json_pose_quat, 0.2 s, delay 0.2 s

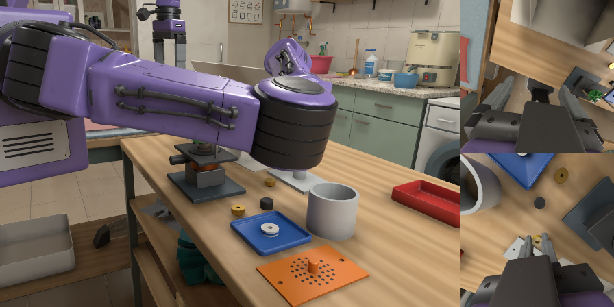R 497 -267 83, -1 1 -100, -60 80 1, 20. L 490 145 259, 0 0 -100, 0 -100 0, 94. Base. Camera -65 -711 328, 65 70 -31, 74 -68 2
{"right": {"position": [0.497, -0.267, 0.083], "rotation": [0.003, 0.316, -0.949, -0.004], "gripper": 0.020}, "left": {"position": [0.490, 0.145, 0.259], "rotation": [0.000, 1.000, 0.000, 0.000], "gripper": 0.094}, "base": [0.000, 0.000, 0.000]}

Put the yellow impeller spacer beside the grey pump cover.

{"right": {"position": [0.508, -0.288, 0.016], "rotation": [-0.001, 0.309, -0.951, 0.000], "gripper": 0.000}}
